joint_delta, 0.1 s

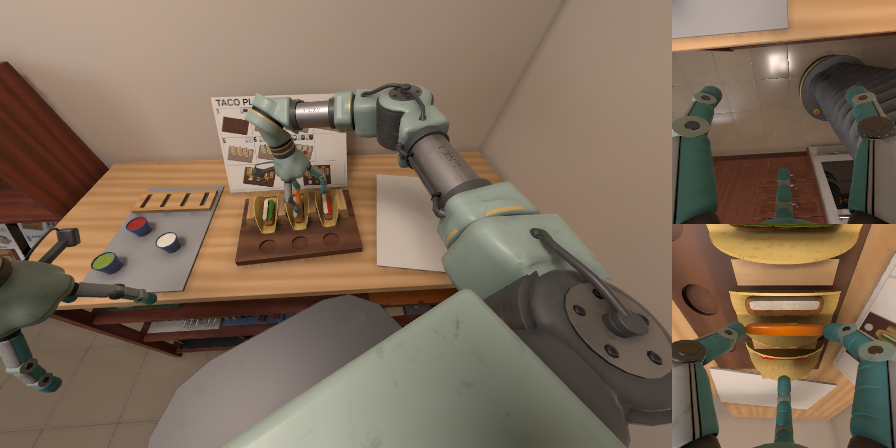R joints 93 24 -100 76 -129 118 -117, 564 -194 98, -10 -23 -97, 63 -76 12, 91, tips 0 -57 146, 48 30 147, -41 24 147. L joints 100 58 -90 128 -118 114 -57, 381 262 168, 0 0 -100, 0 -100 0, 142, tips 0 82 147, 71 -41 147, -71 -41 147. Torso joints 374. Base. Head -29 50. Camera 94 -35 554, 56 -31 -77, -48 -88 0

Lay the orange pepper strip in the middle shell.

R486501501500495485510485t500504500i497495500m500500500 L500500500499500500499500 B500500500
